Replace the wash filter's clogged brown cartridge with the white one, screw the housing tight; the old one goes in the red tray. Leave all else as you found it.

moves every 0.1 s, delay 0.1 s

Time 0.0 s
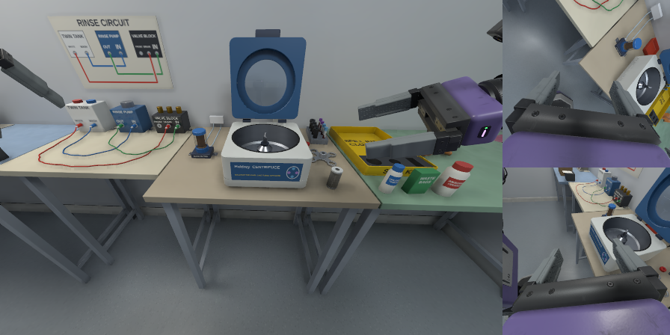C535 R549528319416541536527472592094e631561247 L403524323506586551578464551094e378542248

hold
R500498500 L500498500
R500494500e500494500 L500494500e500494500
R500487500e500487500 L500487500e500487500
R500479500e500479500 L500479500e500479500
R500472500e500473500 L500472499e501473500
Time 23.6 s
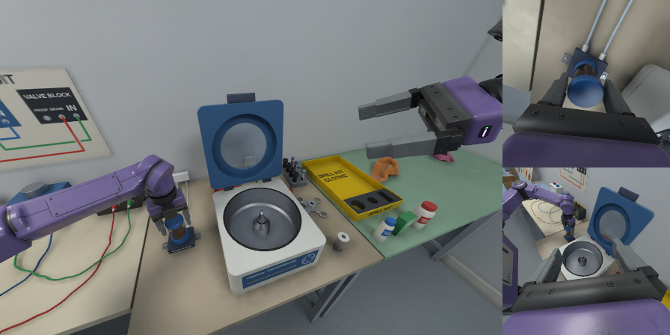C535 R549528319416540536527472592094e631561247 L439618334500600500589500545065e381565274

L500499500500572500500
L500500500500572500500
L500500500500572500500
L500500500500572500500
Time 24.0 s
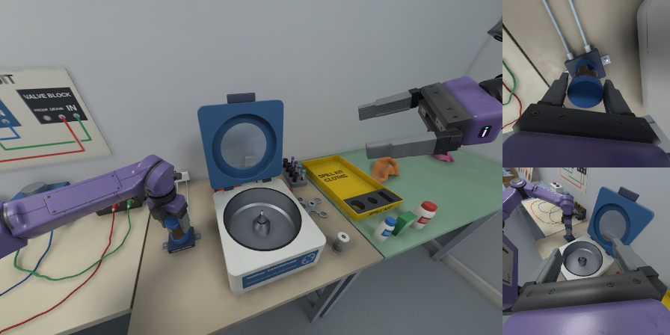C535 R549528319416540536527472592094e631561247 L439618334500600500594500465065e382562273

L500499500500572500500
L500500500500572500500e500497499
L500499500500572500500
L500500500500572500500
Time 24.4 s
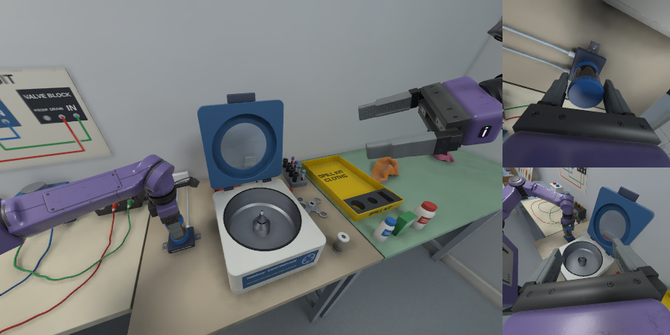C535 R549528319416540536527472592094e631561247 L440617334500600500539500408065e382560273

L499500500500572500500
L500500500500572500500
L500500499500572500500
L500500500500572500500
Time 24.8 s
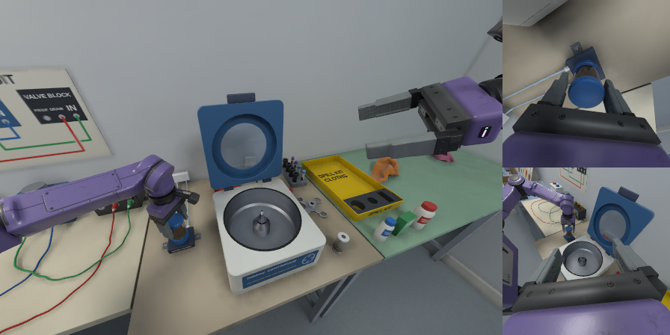C535 R549528319416540536527472592094e631561247 L439618334500600500460500409065e383559272

L500500500500571500500
L500500500499565500500e501498500
L500500500500555500500
L500500500500531500500
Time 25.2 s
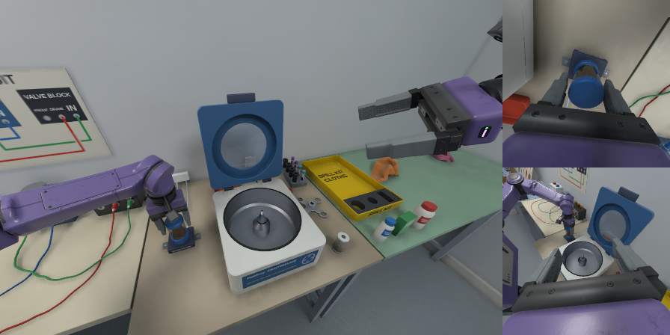C535 R549528319416540536527472592094e631561247 L440618334500600500406500465065e383557272

L500499500500505500460
L500499500500476500460
L500499500500455500460
L501499500500440500490
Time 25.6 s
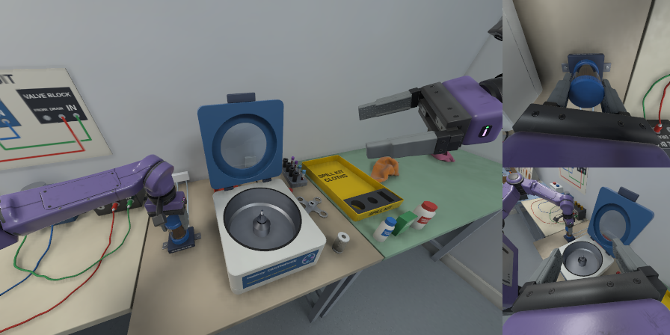C535 R549528319416541536527472592094e631561247 L439617334500600500401500484054e383557272

L501499500500432500490
L500499500500429500490
L500499500500427500500
L500499500500427500500e498508501
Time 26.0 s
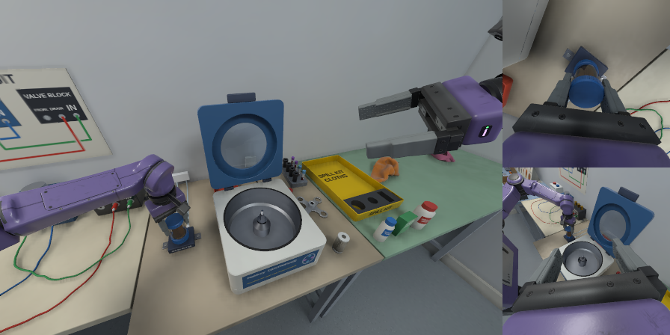C535 R549528319416541536527472592094e631561247 L440617334500600500436500423053e383558272

L500499500500427500500
L501499500500427500500
L501499500500426500500
L501499500500426500500
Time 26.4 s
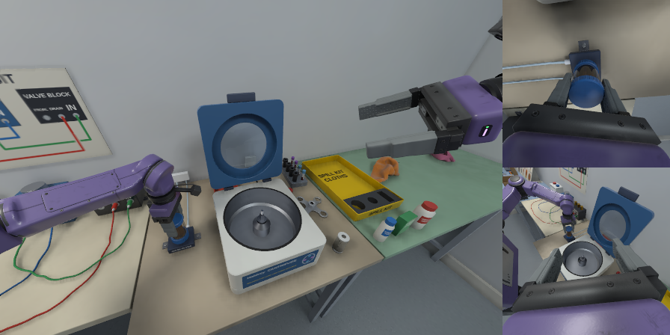C535 R549528319416541536527472592094e631561247 L439617334500600500513500401053e382560273

L501499500500426500500
L501499500500427500500
L501499500500427500500
L501499500500427500500e498509501
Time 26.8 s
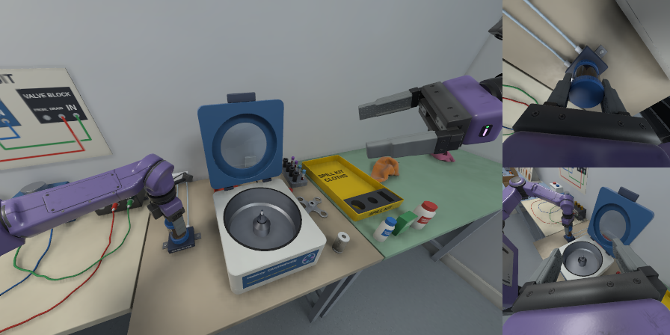C535 R549528319416541536527472592094e631561247 L439617334500600500582500443053e382561273

L501499500500426500500
L501499500500426500500
L501499500500426500500
L501499500500427500500
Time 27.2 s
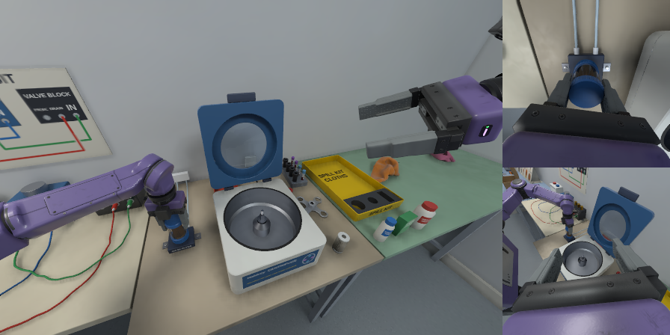C535 R549528319416541536527472592094e631561247 L439617334500600500597500523053e382564273

L501499500500427500500
L501499500500427500500
L501499500500426500500
L501499500500426500500
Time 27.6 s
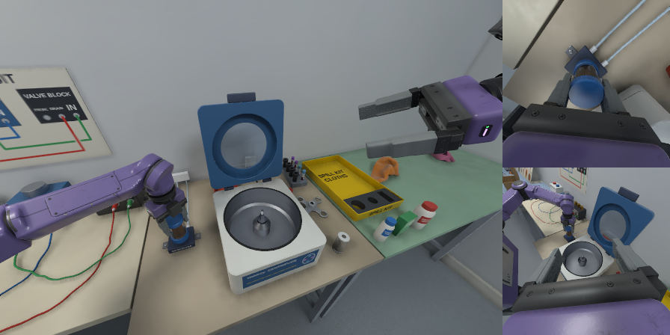C535 R549528319416541536527472592094e631561247 L439617334500600500549500587053e382566274

L501499500500426500500e499509501
L501499500500427500500
L501499500500428500500
L501499500500432500500
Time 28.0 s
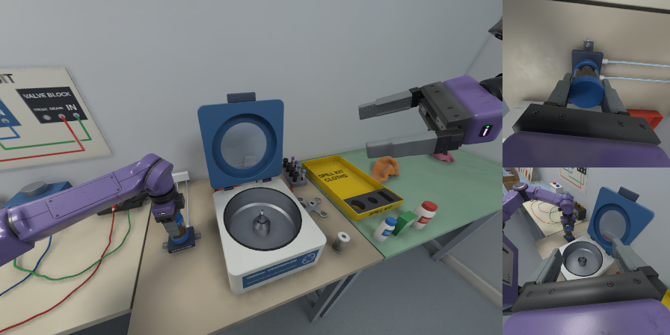C535 R549528319416541536527472592094e631561247 L439617334500600500468500595053e381568274

L501499500500440500500
L501499500500459500500
L501499500500478500500
hold
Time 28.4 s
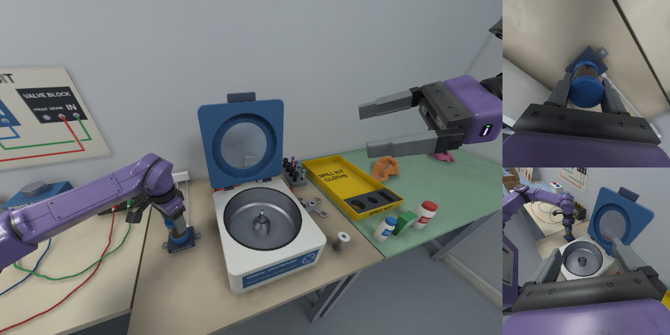C535 R549528319416541536527472592094e631561247 L439616334500600500415500552053e381570274

hold
hold
hold
L501500500500511500511
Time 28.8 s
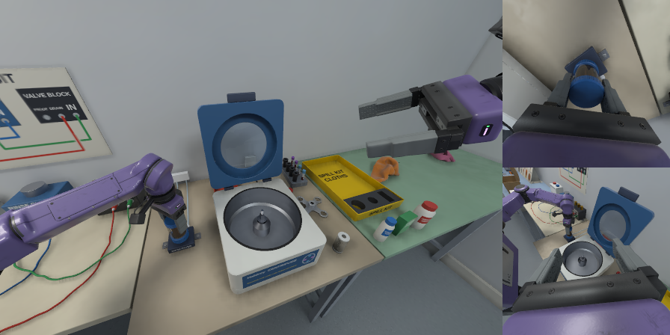C535 R549528319416541536527472592094e631561247 L439616334500600500411500546053e381570274

L501500500500523500500
L500500500500542500500
L500500499500557500500
L499500499500567500500e500495499
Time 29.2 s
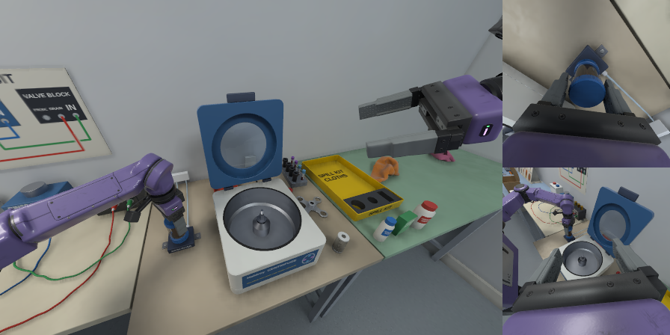C535 R549528319416540536527472592094e631561247 L439616334500600500428500569064e381570274

L500500500500571500500
L500500500500572500500
L500500500500572500500
L500500500500572500500
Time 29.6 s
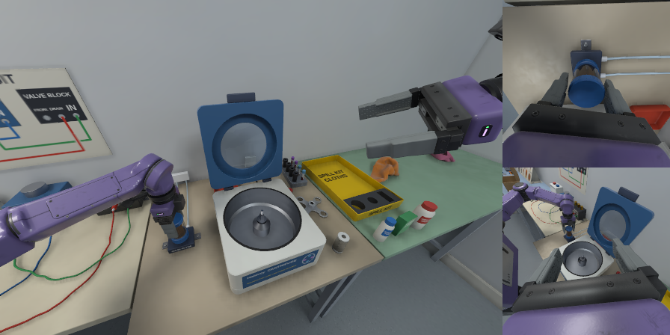C535 R549528319416540536527472592094e631561247 L440617334500600500499500600064e381568274

L500500500500572500500
L500499500500572500500
L500499500501572500500
L500500500500573500500
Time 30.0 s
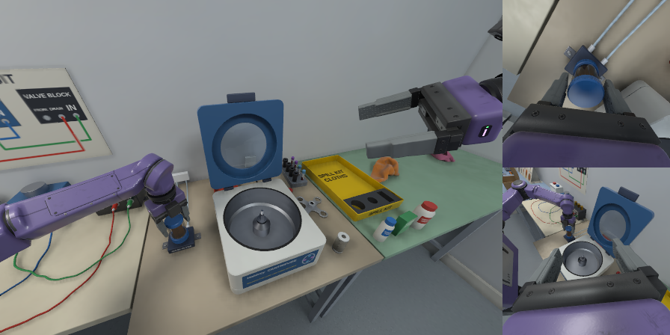C535 R549528319416540536527472592094e631561247 L440617334500600500572500569064e381565274

L500500500500573500500e500496499
L500500500500573500500
L500500500500572500500
L500500500500572500500
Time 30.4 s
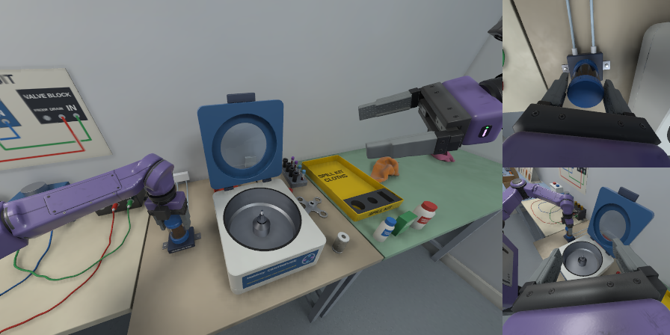C535 R549528319416540536527472592094e631561247 L439617334500600500600500494064e382563273

L500500500500572500500
L500499500500572499500
L500499500500572500500
L500500500500572500500
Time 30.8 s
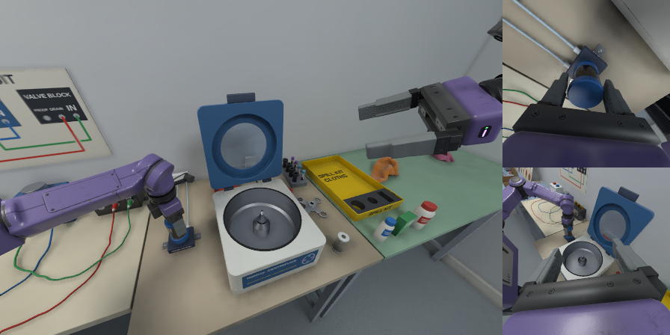C535 R549528319416540536527472592094e631561247 L439617334500600500564500423064e382561273

L500500499500573500500e500497499
L500500499500573500500
L500500500500572500500
L500500500500572500500
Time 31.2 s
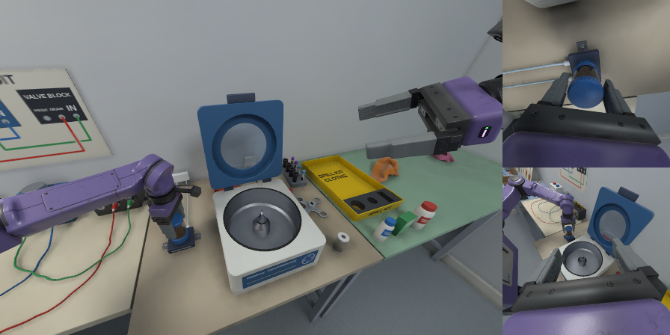C535 R549528319416540536527472592094e631561247 L439617334500600500487500401064e382559273

L500500500500572500500
L499500500500572500500
L500499500500571500500
L500500500500566500500
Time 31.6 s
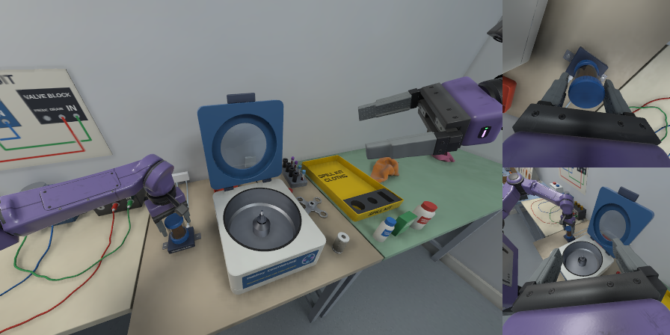C535 R549528319416540536527472592094e631561247 L439617334500600500419500441064e383557272

L500499500500556500500
L500500500500536500500
L500500500500513500460
L500500500500486500460e500504501
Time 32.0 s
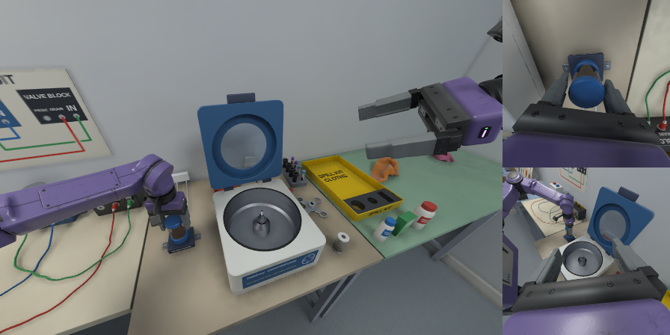C535 R549528319416540536527472592094e631561247 L439617334500600500400500496064e383556272

L500500500500464500460
L501499500500447500490
L501499500500438500490
L500499500500433500490
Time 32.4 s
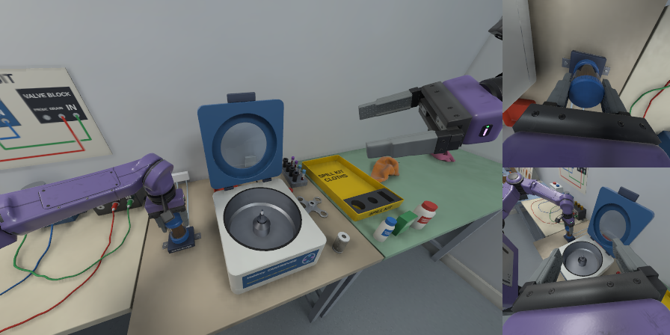C535 R549528319416541536527472592094e631561247 L439616334500600500409500458054e383556272

L500499500500431500500
L500499500500431500500
L500499500500431500500e498506501
L500499500500431500500
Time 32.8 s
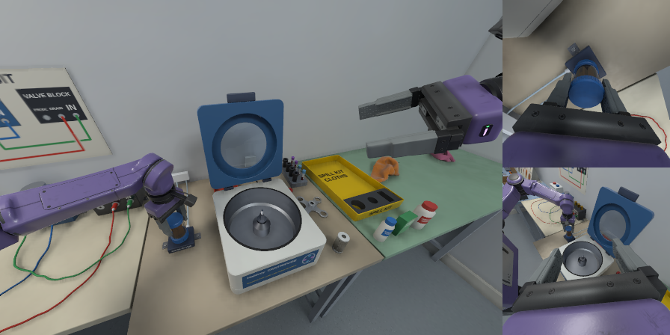C535 R549528319416541536527472592094e631561247 L439616334500600500464500407054e383557272

L500499500500431500500
L501498500500431499500
L501498500500431499500
L501498500500431499500
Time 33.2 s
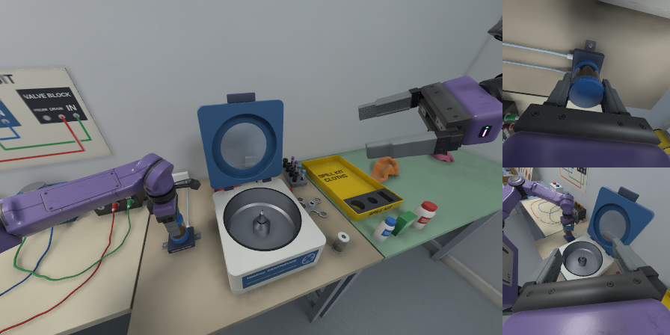C535 R549528319416541536527472592094e631561247 L439617334500600500540500408054e382559273

L501498500500431499500e498508501
L501498500500431500500
L501498499500431500500
L501498499500431500500
